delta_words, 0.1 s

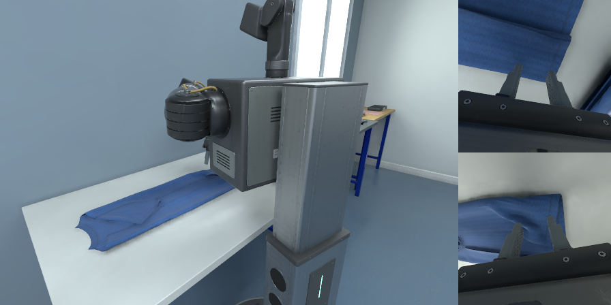R -107 466 1190, -22 95 -23, 66 32 68, 41. L 23 474 1052, 0 100 0, 70 0 72, 41. Base. Camera 531, 0 33 95, 100 1 0

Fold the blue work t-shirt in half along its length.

R right 1 down 1 away 2 tipnear 1 tipleft 1 L right 8 down 22 away 8 tipaway 0 B500500500
